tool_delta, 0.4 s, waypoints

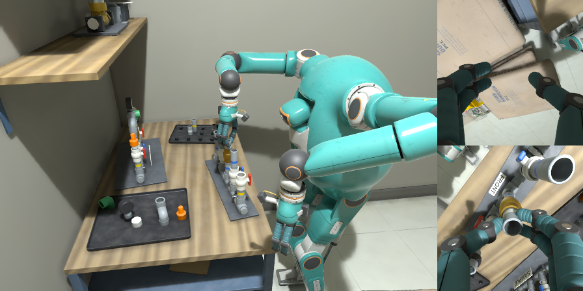R 23 541 991, -3 100 -4, -59 -5 -80, 14, tips 0 -15 144, 12 15 145, -12 16 146. L 161 603 562, 0 100 1, 51 -1 86, 48, tips 0 33 145, 12 -32 146, -12 -32 147. Base. Camera 745, -1 49 87, 100 3 0

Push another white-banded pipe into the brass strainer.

R500500501501500500508t500495500i500504500m500504500 L501500499500500500499t500500500i500500500m500500500
